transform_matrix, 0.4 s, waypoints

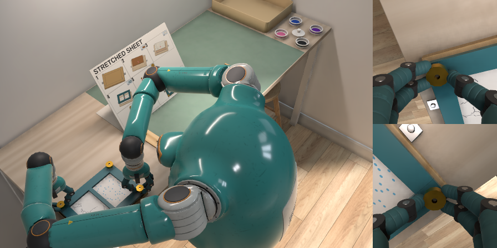R 280 35 845, 0 -1 -100, -83 -55 0, 17, tips 0 -20 144, 12 16 146, -12 13 147. L 506 196 847, 1 2 -100, -61 -79 -2, 16, tips 0 22 145, 12 -12 147, -12 -11 147. Base. Camera -166 633 1990, 27 -61 -74, -93 -38 -2
right matrix: 0.553 -0.833 0.002 0.280 -0.833 -0.553 -0.006 0.035 0.006 0.002 -1.000 0.845; gripper: 0.017; thumb: 0.000 -0.020 0.144; index: 0.012 0.016 0.146; middle: -0.012 0.013 0.147
left matrix: 0.790 -0.613 0.007 0.506 -0.613 -0.790 0.016 0.196 -0.004 -0.017 -1.000 0.847; gripper: 0.016; thumb: 0.000 0.022 0.145; index: 0.012 -0.012 0.147; middle: -0.012 -0.011 0.147
base: 0.000 0.000 0.000

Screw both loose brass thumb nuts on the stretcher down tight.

right matrix: 0.175 -0.985 0.003 0.281 -0.985 -0.175 -0.006 0.034 0.006 -0.002 -1.000 0.845; gripper: 0.002; thumb: 0.000 0.003 0.134; index: 0.012 -0.003 0.138; middle: -0.012 -0.008 0.137
left matrix: 0.465 -0.885 0.004 0.506 -0.885 -0.465 0.013 0.195 -0.010 -0.010 -1.000 0.847; gripper: 0.002; thumb: 0.000 0.000 0.136; index: 0.012 0.006 0.139; middle: -0.012 0.005 0.139
